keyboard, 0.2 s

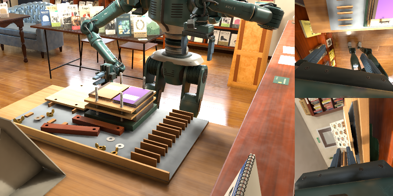R -242 543 1379, -45 -1 -89, 0 100 -1, 17. L 200 339 1166, 0 100 0, -73 0 68, 110. Base. Camera 603, 1 42 91, 100 -2 0

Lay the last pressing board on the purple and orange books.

R> a3 f17 s5
